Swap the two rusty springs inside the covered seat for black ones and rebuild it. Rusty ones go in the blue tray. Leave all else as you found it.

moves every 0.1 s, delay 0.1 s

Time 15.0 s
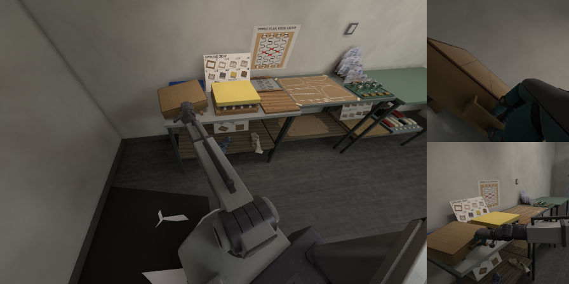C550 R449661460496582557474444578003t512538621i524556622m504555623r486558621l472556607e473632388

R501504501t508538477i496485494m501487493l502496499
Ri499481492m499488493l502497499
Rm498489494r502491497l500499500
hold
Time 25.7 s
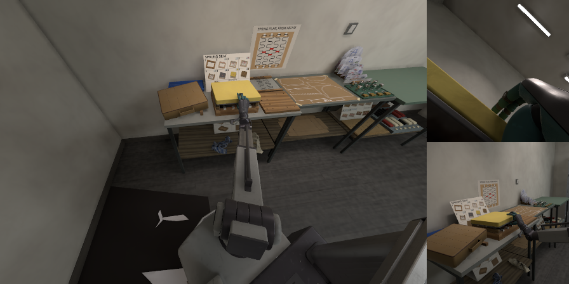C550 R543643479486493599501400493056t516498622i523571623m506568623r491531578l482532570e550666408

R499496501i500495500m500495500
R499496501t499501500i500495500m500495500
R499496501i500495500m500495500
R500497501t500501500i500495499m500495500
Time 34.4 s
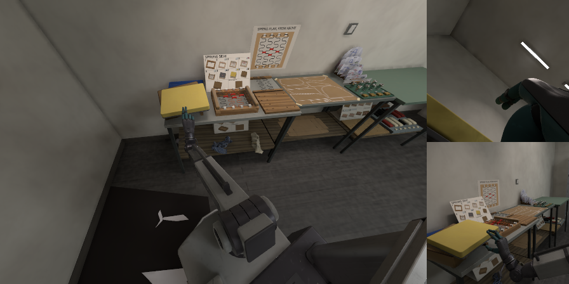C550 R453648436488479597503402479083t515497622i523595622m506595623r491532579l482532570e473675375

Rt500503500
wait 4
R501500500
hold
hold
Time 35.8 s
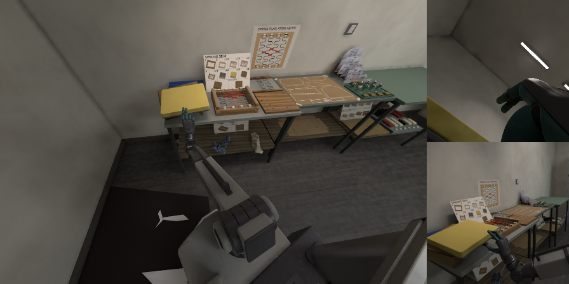C550 R453648436488479597503402479075t515496622i520599620m505573620r491532579l482532570e473675374

Rm502473473
hold
Rm500496491
hold
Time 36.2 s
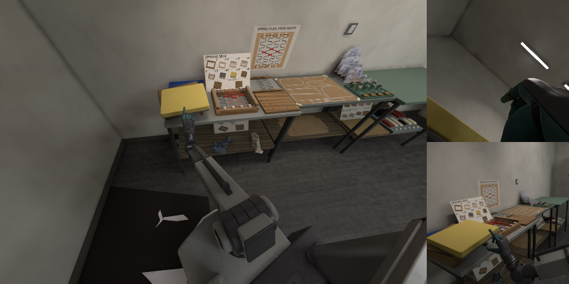C550 R453648436488479597503402479065t515490622i516603619m506538591r491532579l482532570e473674374

R503499502499500499500t500504500i500497501
R507497503497500499500t500507500i500494502
R515494505494502498500t500510500i500491503
R524490508491503497500t500511500i499490503
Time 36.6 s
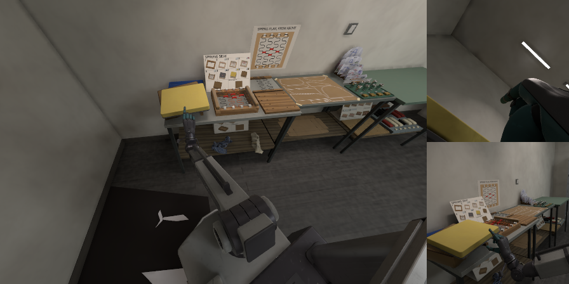C550 R455647437488481598502402482058t515495622i516599620m506537587r491532579l482532570e476672374

R535487511487504496500t500511500i499490502
R546486513482505494500t500511500i500490502
R553489515478506493500t500510500i500489501
R556494516476506494500t500508500i500489501
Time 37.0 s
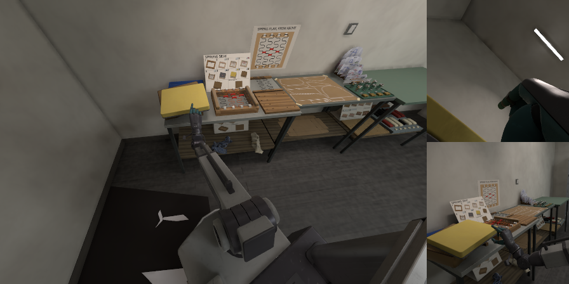C550 R471642442493503600494400502038t515508622i515587623m506537587r491532579l482532570e491657370

R556499518475506494500t500506500i500489500
R556503518475505495500t500504500i500489500
R556507518475505495500t500505500i500493500
R557509517474504496500t500506500i500493500
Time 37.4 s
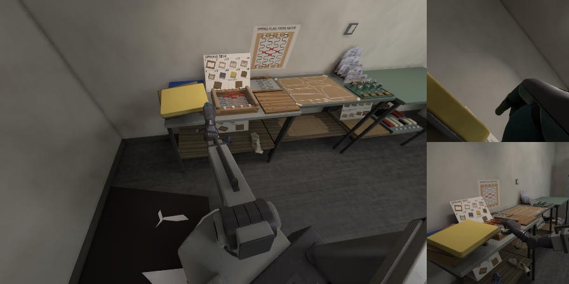C550 R491643448501533594488406533025t515516622i515574623m506537587r491532579l482532570e504646369

R557510514473503497500t500508500i500495500
R558510509473503498500t500508500
R558509502473503498500t500504500
R559507494473502499500t500505500
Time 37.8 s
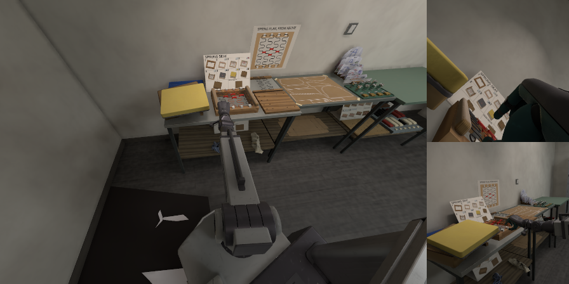C550 R517649453508569572486429569012t515525622i515567623m506537587r491532579l482532570e524629374

R559504485474501500500t500503499i500496500r500500499
R555502477474501501500t501508497i501491498m501499497r500499496l501500498
R548499470475501502500t500501500i500501500m501500500r500500499l500500501
R544496464476500502500m500500501
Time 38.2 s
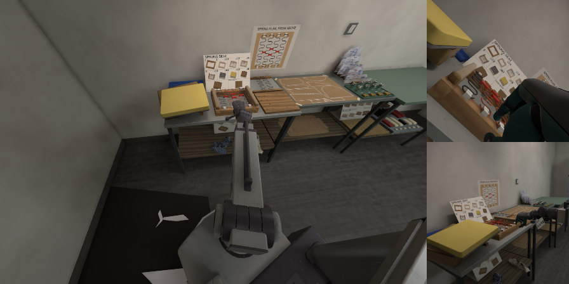C550 R538651447508588547487455588006t515529621i516563622m506536586r491531578l482532570e539619374

R538494459478499502500r500500501
R532493456480499503500
R526492457482499503500
R519493463485499503500
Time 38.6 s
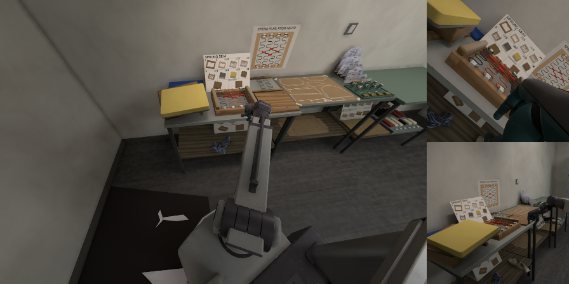C550 R555650429504598518487483598008t515528622i515567623m506536587r491531578l481532571e553608369

R513494472489500502500
R508496482492500501500
R503499491
R501500498
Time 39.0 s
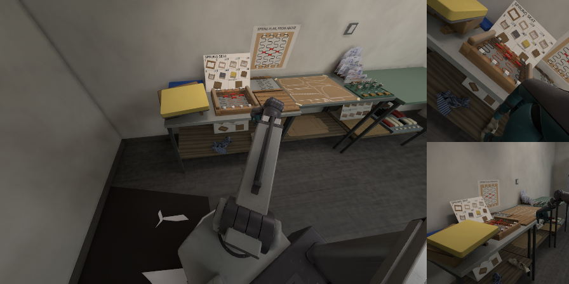C550 R561647415500600501486499599009t515528622i515567623m506536587r491531579l481532571e560601364

R500500500499500500500
hold
hold
B502500500
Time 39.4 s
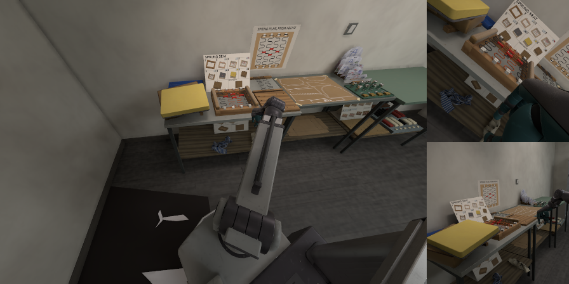C550 R561647414500600500486500599009t515528622i515567623m506536587r491531579l481532571e561601364

B509499500
B519497500
B529495500
B538494501
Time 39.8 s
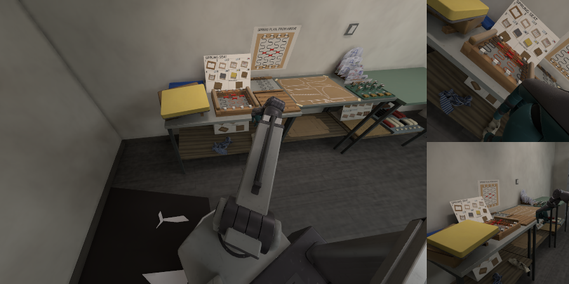C550 R560647418500600500486500599009t515528622i515567623m506536587r491531579l481532571e558601370

B547493501
B555491501
B561490501
B565489501
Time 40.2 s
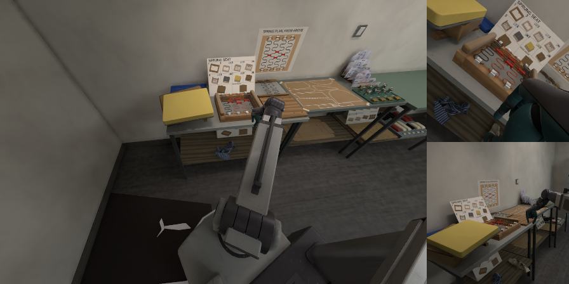C549 R560647419500600500486500599009t515528622i515567623m506536587r491531579l481532571e559601369

B568489501
B570489501
B570489501
B569489501
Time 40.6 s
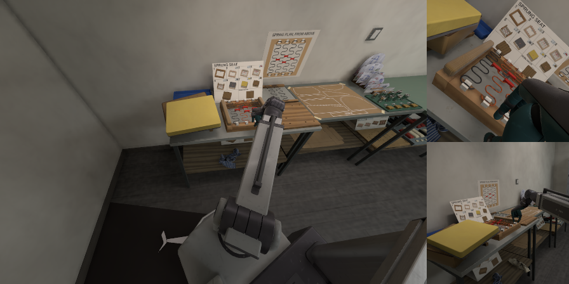C550 R558647421500600500486500599009t515528622i515567623m506536587r491531579l481532571e556601375

B565490500
B560490500
B554491501
B546492501
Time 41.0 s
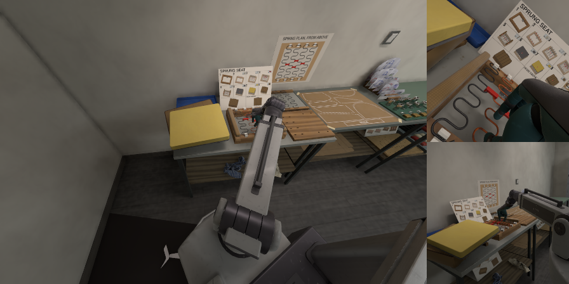C549 R565645419500600500486500599009t515528622i515567623m506536587r491531579l481532571e563599372

B537494501
B528496500
B518497500
B508499500
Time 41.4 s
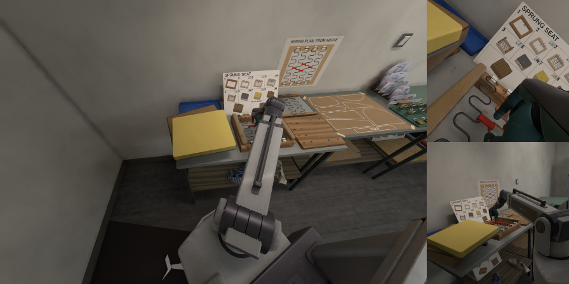C550 R558650413500600500485500599009t515528622i515567623m506536587r491531579l481532571e558604362

hold
hold
hold
hold
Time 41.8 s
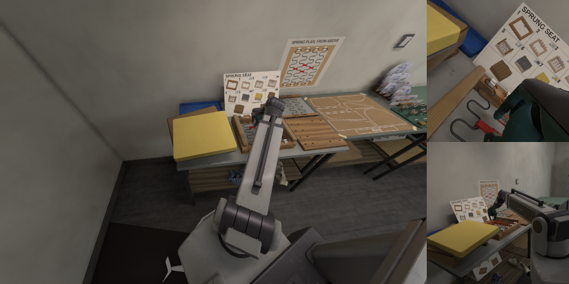C549 R561647416500600500486500599009t515528622i515567623m506536587r491531579l481532571e560602366

R500504503
R501508505
R501513507
R502516507
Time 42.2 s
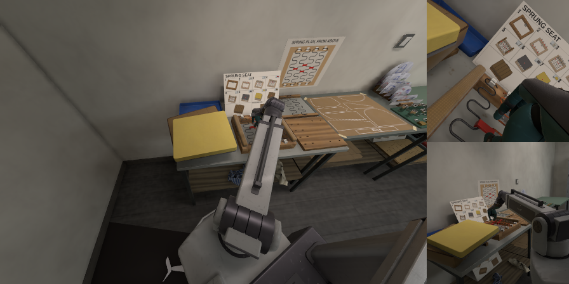C549 R561649417500600500486500599009t515528622i515567623m506536587r491531579l481532571e560604368

R501516505
R500515503
R499512502
R499509501t500503500
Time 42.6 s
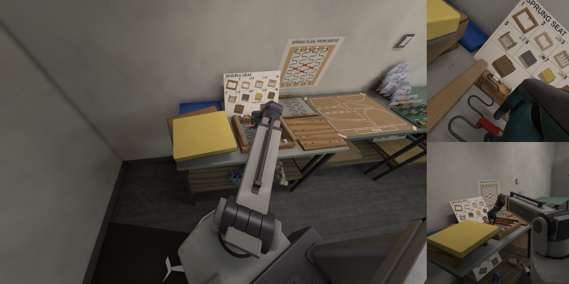C549 R562655419500600500486500599009t515528622i515567623m506536587r491531579l481532571e561608369

R499505500t500506500i500498500
R499503500
Rt500505500i500497500
Rt500504500i500496500
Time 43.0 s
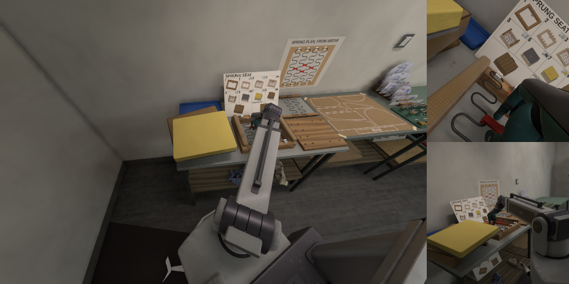C549 R561658419500600500486500599003t515533622i515565623m506536587r491531579l481532571e561610369

Rt500504500i501495499
Rt500504500i501495499
Rt500505500
Rt500506497i500496499m500500499r500500498l501500499
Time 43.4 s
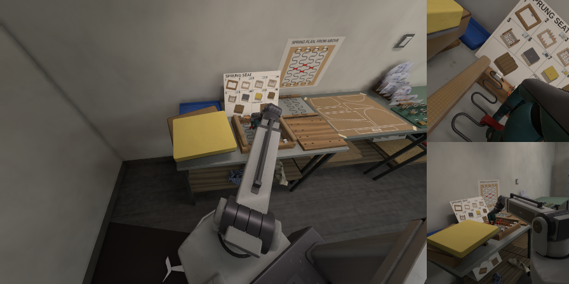C549 R561658419500600500486500599000t515536623i516561622m506536587r491531579l481532571e561610369

Rt501512494i501490497m500498496r500499496l501500497
Rt502517491i502483495l502499496
Ri503483495m500498496r500499496l502499496
Rt502515494m501498496r500499496l502500496
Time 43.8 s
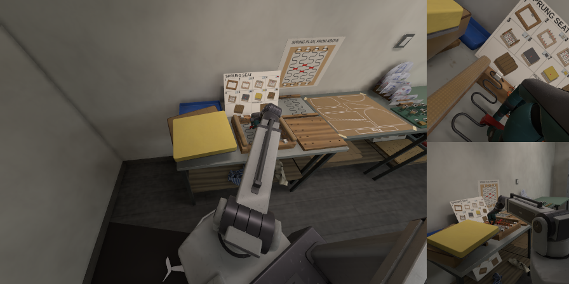C549 R561658419500600500486500599000t515539621i516561622m506535584r491531575l482531567e561610369

Rm501498496r500499496l502500496
Rm500499496r500499496l501499496
Rm500499496r500499496l501499496
R499500502m500499496r500499496l500500497
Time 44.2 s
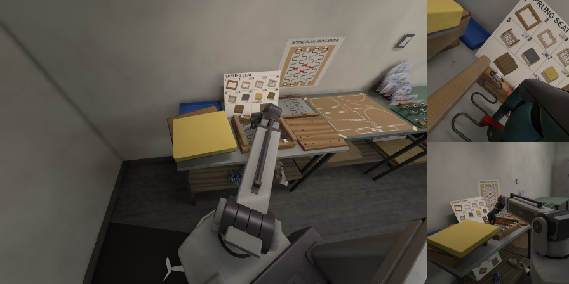C549 R561658419500600500486500599000t515538621i517560622m507534580r492529572l484530562e561610369

Rm500499496r500499496l500500498
Rm500499496r500499496l500500498
Rt503515493m500499496r500500496l500501498
Rm500499496r500500496
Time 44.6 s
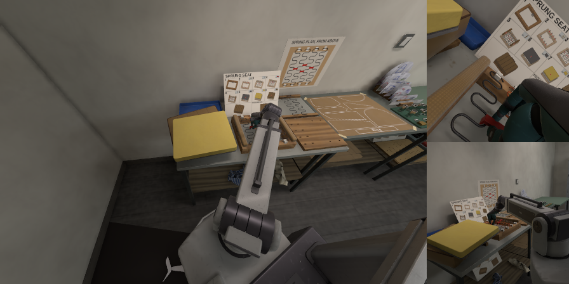C549 R561658419500600500486500599000t515538621i517560622m507532575r492528567l483530558e561610369

R499498500
R499493500t502515494m500500497r500500497
R502488502
R508484504
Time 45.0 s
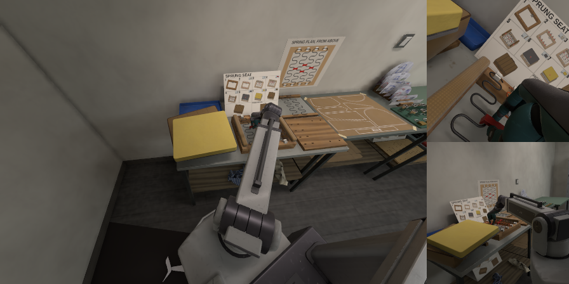C549 R561656419500600500486500599000t516538621i517560622m507532571r492528565l483531557e561608369

R520485506
R534491509
R544495512
R549495514500501500500
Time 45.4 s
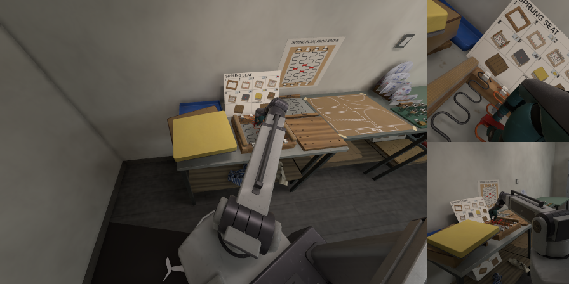C549 R570651421500600500486500599000t515538621i517560622m507532570r492528564l483531557e568605372

R550495514
R551495514
R550496514
R550496513
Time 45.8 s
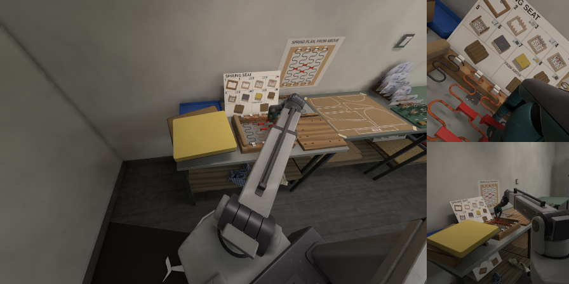C549 R591649427499600500486500599000t515538621i517560622m507532570r492528564l483531557e586603379

R551497513
R551498514
R550501514
R550502513
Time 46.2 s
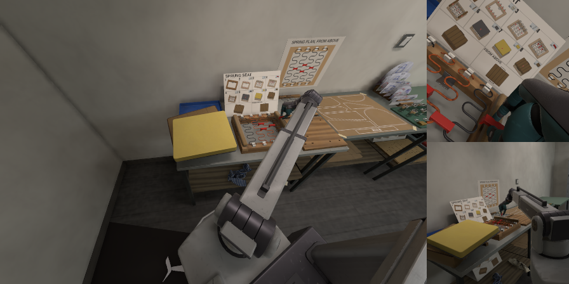C549 R612648433499600500486500599000t515538621i517560622m507532570r492528564l483531557e606601385

R546509512
R538519510
R529527508
R522530507
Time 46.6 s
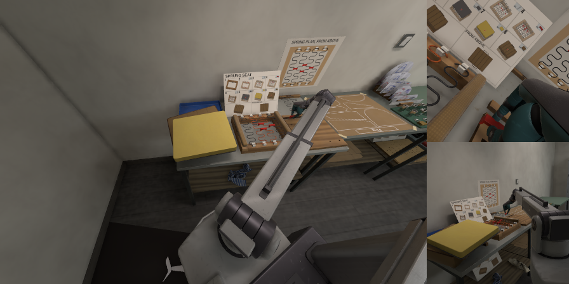C549 R632652438499600500486500599000t515538621i517560622m507532570r492528564l483531557e624604391

R516528505t503515494
R508525502
R502518500
R499511500
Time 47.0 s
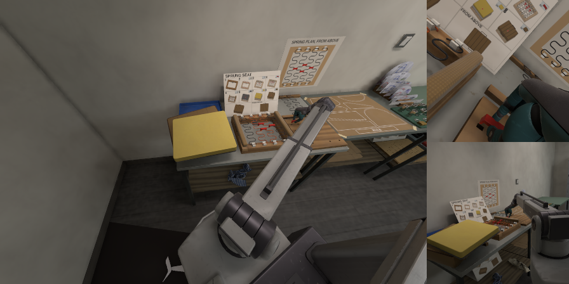C549 R639664440499600500486500599000t516538621i517560622m507532570r492528564l483531557e631615393

R499506501t502508497i501492498r500500499
R498503501t499500500i500501500r499500500l499500500
Rt500499500r499500500l500500499
Rr501500500l501500500
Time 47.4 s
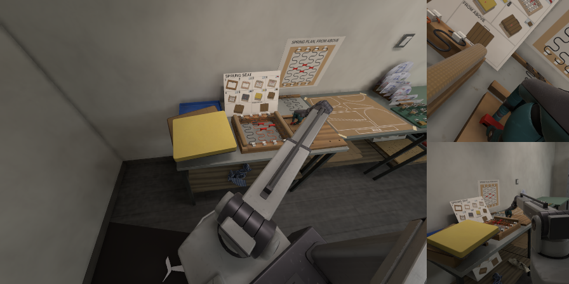C549 R639668440500600500486500599000t516537621i517561622m507532570r492528564l482531556e631618393

Rt500499500i499500500r501500500l501500500
Ri500501500
Rt500495500i500505501m500500501l500500501
Rt500493500i500505501m500500506r499501506l500500506
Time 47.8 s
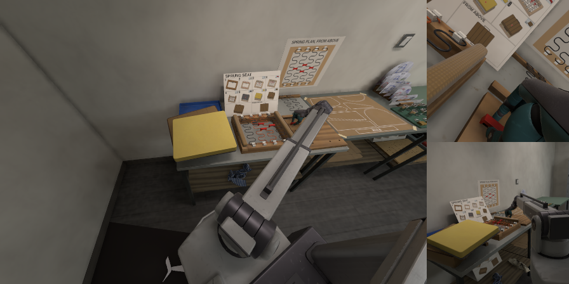C549 R639668440500600500486500599000t516536622i516562622m507532570r493528565l483531556e631618393

Ri499504500m500502511l500500510
Ri499501500m500502507l500500506
Rm500501504r500501503l500501507
R499499500m500501503r500501503l500501506
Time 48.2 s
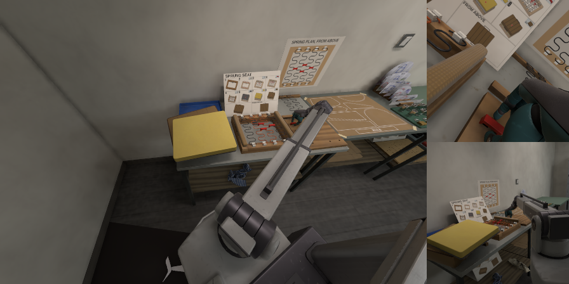C549 R639668440500600500486500599006t515529622i516567623m507533579r492530572l483531563e631618393

Rr500501503l500501506
Rm500501503r499501503
Rm499502505r499501503
Rl500501502
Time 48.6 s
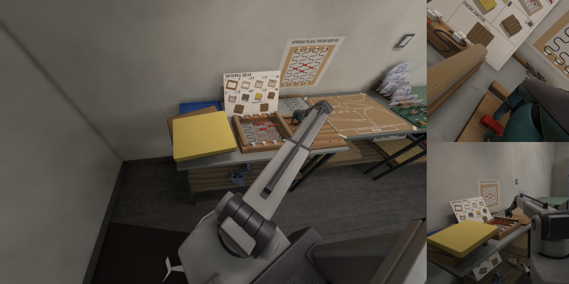C549 R639668440500600500486500599007t515529622i515567623m507535583r491531577l482532569e631618393

R499498500
R499494500
R498489500
R495481499
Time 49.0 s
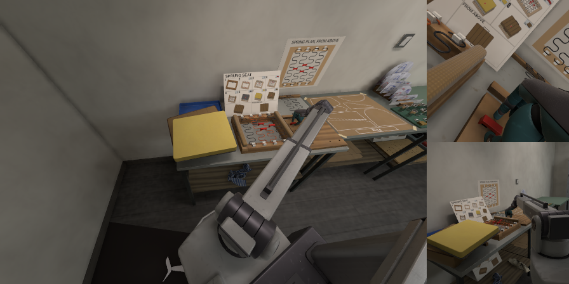C549 R639666440500600500486500599007t515529622i515567623m506536586r491532579l482532570e631616393

R491473497
R480468493
R469467489
R458474484
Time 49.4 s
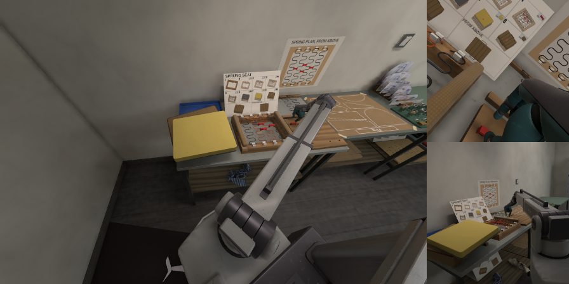C549 R632654437500600500486500599007t515529622i515567623m506536586r491532579l482532570e623606390

R451483482
R447492480
R447497480
R447499480
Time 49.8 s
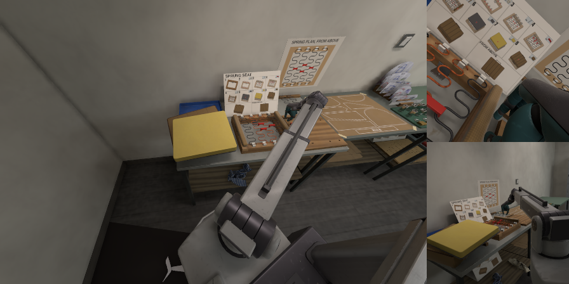C549 R611649428500600500487500599007t515529622i515567623m506536586r491532579l482532570e604602381

R449500481
R450499482
R451499482500500500500
R457499484
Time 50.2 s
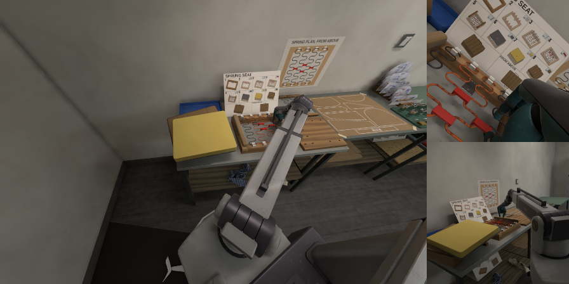C549 R593649421500600500487500599007t515529622i515567623m506536586r491532579l482532570e589602374

R464500486
R474500491
R484500495
R492500498
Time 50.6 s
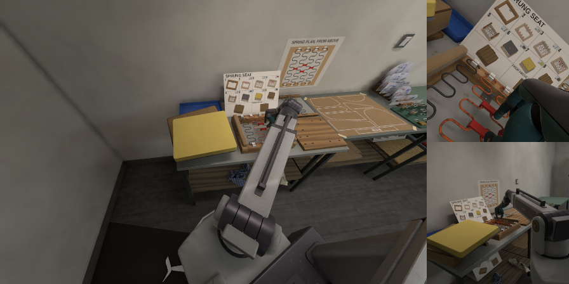C549 R579649416501600501487499599007t515529622i515567623m506536586r491532579l482532570e575603366

hold
hold
hold
hold
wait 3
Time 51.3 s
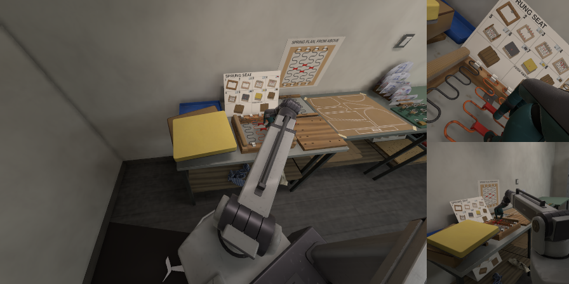C549 R578649415500600500487500599007t515529622i515567623m506536586r491532579l482532570e574603366

R500504501499501500500
R500507501
R500511501500501500500
R499513501500501500500
R499514501
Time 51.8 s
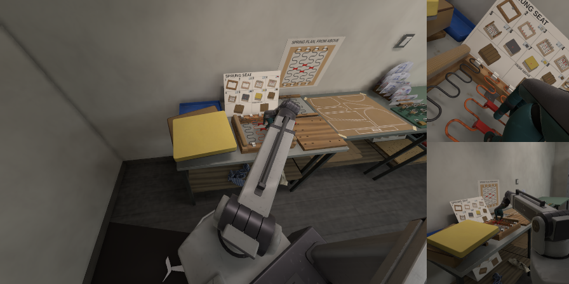C549 R579652415500600500488500599007t515529622i515567623m506536586r491532579l482532570e574606366

R499513501
R500510501
R500507500t500501501i500499500
R499505500t499504500i500496499
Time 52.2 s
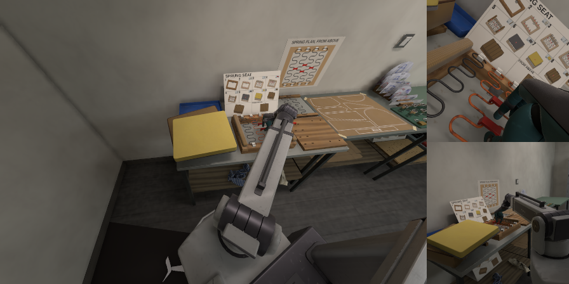C549 R579657415500600500488500599007t515529622i515567623m506536586r491532579l482532570e574609366

hold
Rt500505500
Rt500504500i500502500
Rt500504500
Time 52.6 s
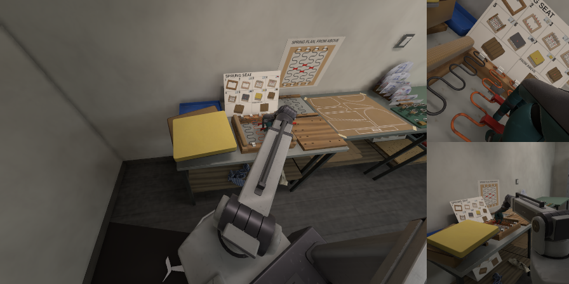C549 R579658415500600500488500599001t515534622i516563622m506536586r491532579l482532570e574610366

Rt500504500
Rt500504500i499503501
Rt500504500i499506501
Rt500504500i500506501
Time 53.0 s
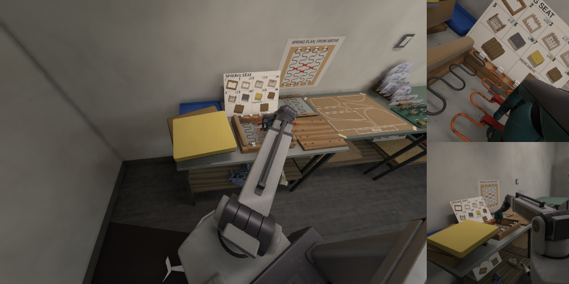C549 R579658415500600500488500599000t515538622i515567623m506536586r491532579l482532570e574610366

Rt500502499i500499500
Rt501507497i501490499m501499498r501499497l501500498
Rt502513494i502484497m501498496r501499496l502499496
Rt502516493i503484496m501498496r500499496
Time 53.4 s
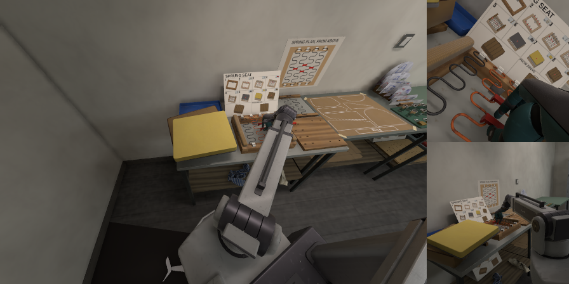C549 R579658415500600500488500599000t516540621i515565623m506536586r491531577l482532569e574610366

R499498501m500498496r500499496l502499496
R499494501t501515493i502488497m500498496r500499496l501499496
R501489502i501487497m500498496r500499496l501499496
R506485504m500498496r500499496l501499496
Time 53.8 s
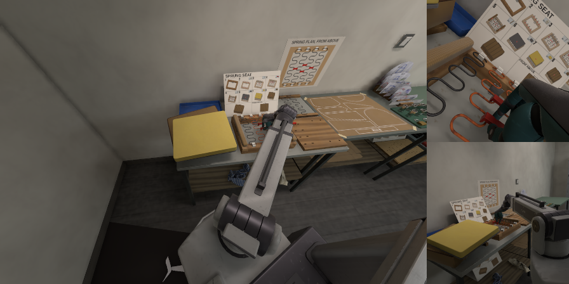C549 R579656415500600500488500599000t516542621i517564622m506535584r492530573l483531564e574608367

R515484509t501514494i501486496m500498496r500499496l501500496
R527488517500499500500t501515494i502485496m500498496r500499496
R536492523m500499496r500499496
R543493526t501516493m501499496r500499496l500500498
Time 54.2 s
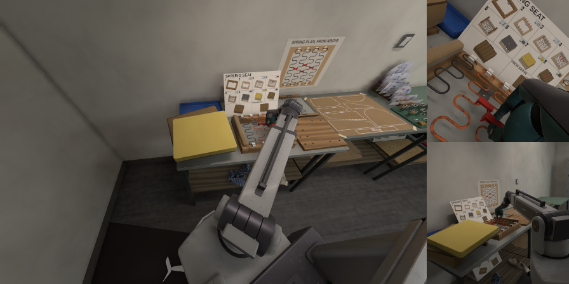C549 R585651419500600499488501599000t516542621i516563622m506534582r492529569l484530559e580604371

R544493527
R545495527501499499500m500499496r500500496l500501499
R545497528
R545498527m500499496
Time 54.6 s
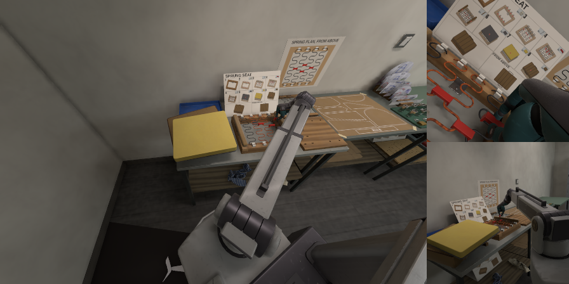C549 R606648432500600500486500599000t516542621i516563622m506534578r492528565l483531557e602601385

R544500527m500499496r500501498
R544502526
R541508525m500499496
R534517521i502484496m501499496
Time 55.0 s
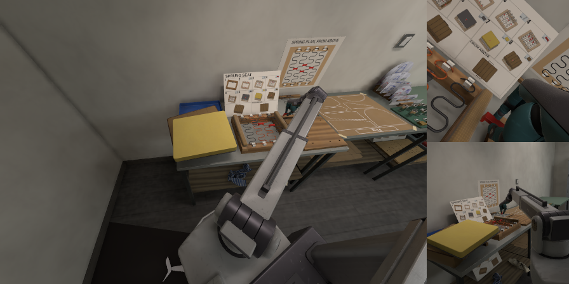C549 R625649443500600500486500599000t516542621i516564622m506533575r492529564l483531556e620602397

R527525517
R521529514
R516528510
R509525506
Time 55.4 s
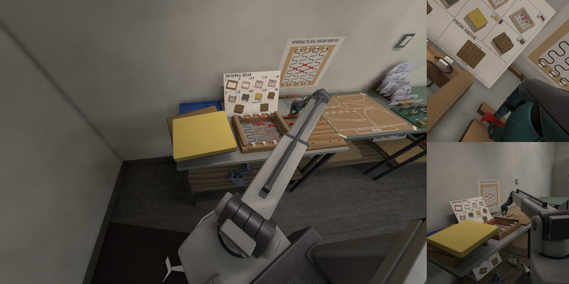C549 R636660450500600500486500599000t516542621i515564622m507533571r492529564l483531556e629612403

R503520502
R499513500
R499507500t501509496i502490498m500500499
R499503500t500502500i500498500m500500499r500500499
